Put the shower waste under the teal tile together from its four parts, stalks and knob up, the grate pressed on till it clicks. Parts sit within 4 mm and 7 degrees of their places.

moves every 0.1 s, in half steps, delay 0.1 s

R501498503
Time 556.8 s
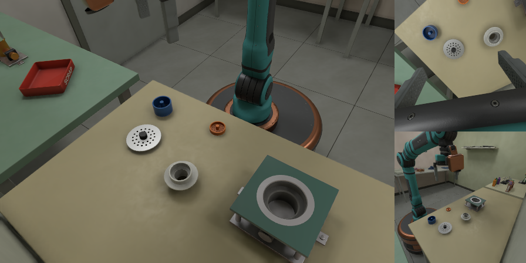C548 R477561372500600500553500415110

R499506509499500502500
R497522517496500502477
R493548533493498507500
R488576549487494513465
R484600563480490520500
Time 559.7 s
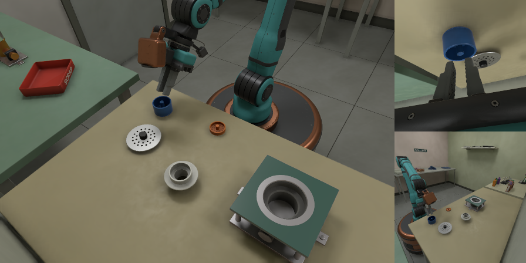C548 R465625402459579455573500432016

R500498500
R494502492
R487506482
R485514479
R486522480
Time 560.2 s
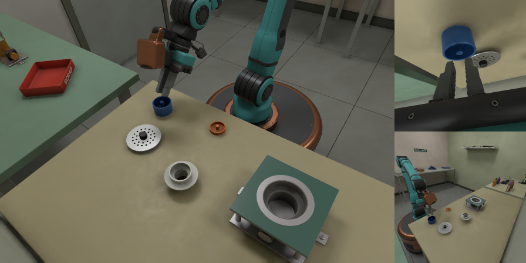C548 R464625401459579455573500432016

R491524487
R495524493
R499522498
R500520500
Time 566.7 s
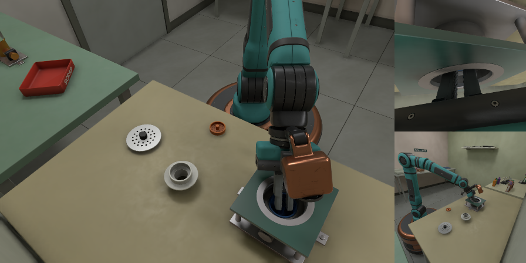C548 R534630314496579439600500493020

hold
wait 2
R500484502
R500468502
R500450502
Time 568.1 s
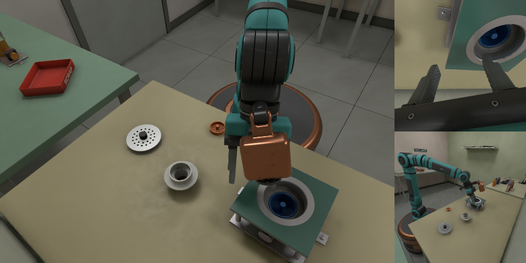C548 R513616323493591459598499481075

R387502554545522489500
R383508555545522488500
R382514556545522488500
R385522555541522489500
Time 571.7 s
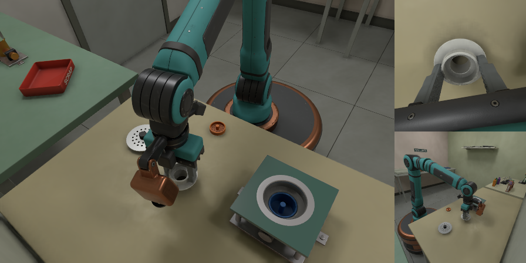C548 R481632338500600500592500460052

R518430496498496501500
R536406488498492501500
R562398477500488500500
R586402468500484500500
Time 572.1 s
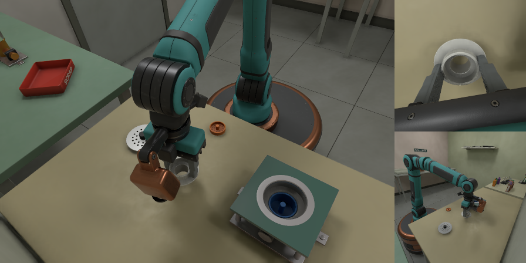C548 R483623337500600500592500462052

R607420459500480500500
R619438453500478500500
R629456451500476500500
R632472448499476498500
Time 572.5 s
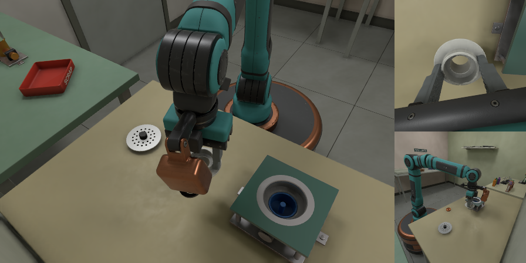C548 R499611330499600500596501471052

R635486447499476498500
R635496448500476498500
R628506450500478498500
R616514456500480500500
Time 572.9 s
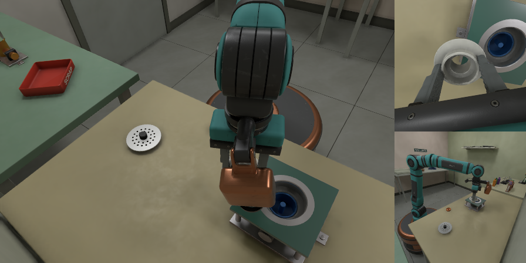C548 R518609322500600500599500484052

R590520468500484500500
R564522478500488500500
R537516488
hold
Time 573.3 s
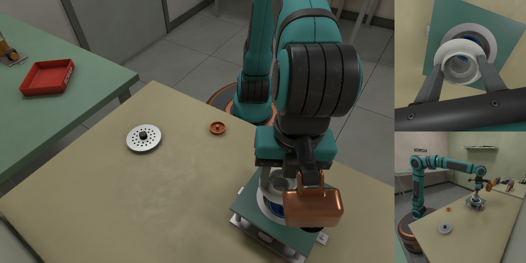C548 R531612317499600500600501492052

hold
R504498502
hold
hold
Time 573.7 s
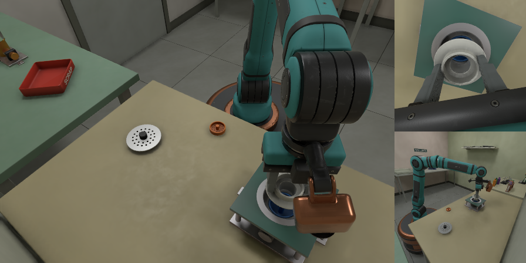C548 R534613316500600500600500493052

R502512504
R502528504
R502540504
R502540504
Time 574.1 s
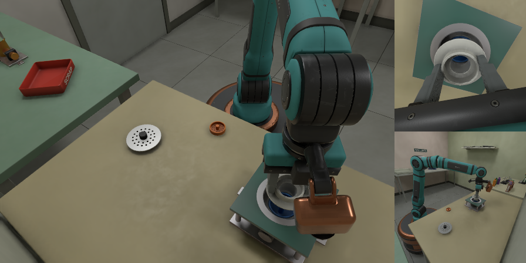C548 R534616316500600500600500493052

R500534502
R500530504
R500526502
R500524502
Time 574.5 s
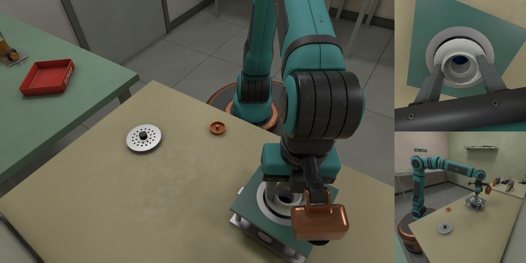C548 R534621316500600500600500493052

R500526502
R500528504
R502530502
R502530502
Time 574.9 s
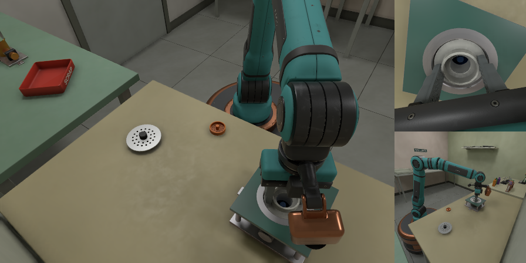C548 R534625316500600500600500493052

R502528502
R500526502
R500528502500500500500
R500532502
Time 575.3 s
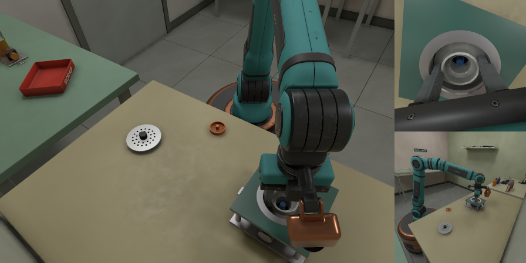C548 R534627316500600500600500493053

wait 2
R500522502
R500512502
R502504502
R502500502
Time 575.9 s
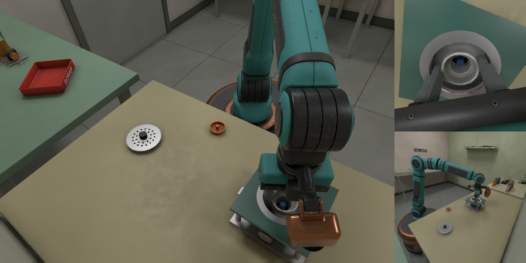C548 R534627316500600500600500493053

hold
R502498504
hold
hold
R500498504500500500510
R500498504500500500504
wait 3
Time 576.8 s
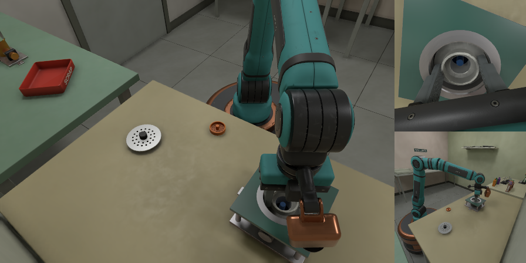C548 R534627316500600500600500493053

hold
hold
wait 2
R502486502
R500470504
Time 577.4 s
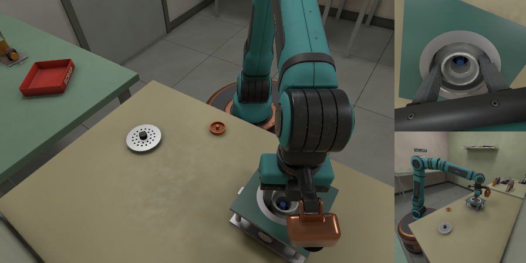C548 R534627316500600500600500493057

R499448510498500500500
R492434525494502500492
R480438556484504501500
R466454587476508502487
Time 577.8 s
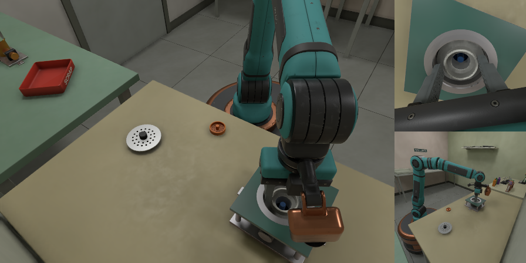C548 R533621318500600499600500492049

R456474614466510505500
R449488626460512505488
R448498627456512506500
R449504627452512506490
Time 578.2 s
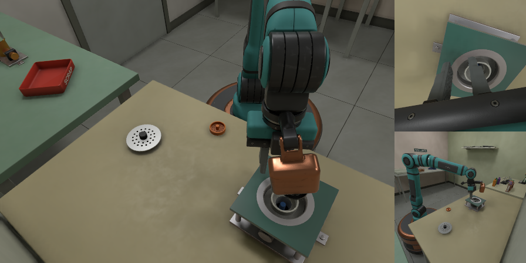C548 R528617331498599485599500488023

R451510623453512508500
R451512623451514511500
R451514621453516510500
R450518622453516511500
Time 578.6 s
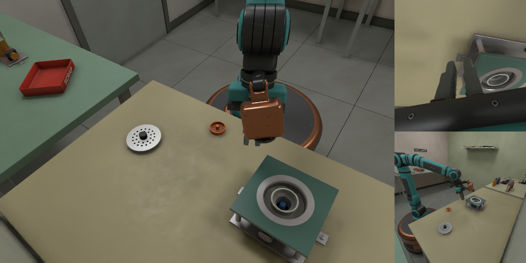C548 R519618351492591459598500481013

R449522624453518513500
R448528623455518513500
R448534617461520513500
R450540604467520511500
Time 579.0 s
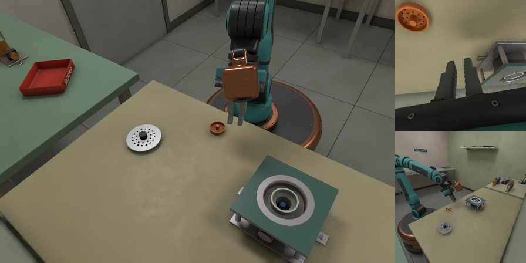C548 R512622369483578440596500472013

R459540577477516510500
R470538550485512507500
R482526524
hold
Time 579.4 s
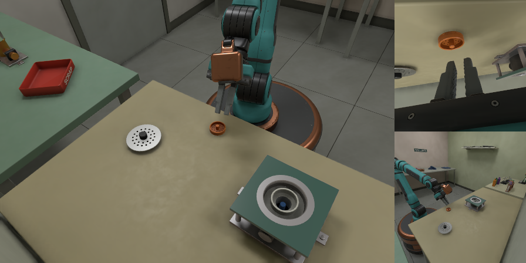C548 R505628381475569432594500465013

R497506503
hold
hold
hold
